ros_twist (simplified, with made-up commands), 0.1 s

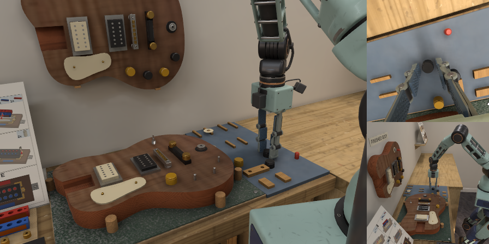R 499 -35 36, 0 0 -100, -95 -32 0, 35. Base. Camera -209 281 412, 93 -11 -36, -13 -99 -5

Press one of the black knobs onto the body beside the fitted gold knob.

twist: {linear: {x: 0.000, y: 0.000, z: 0.000}, angular: {x: 0.00, y: 0.00, z: 0.00}}
gripper: {position: 0.015}
cmd_vel: {linear: {x: 0.000, y: 0.000}, angular: {z: 0.00}}
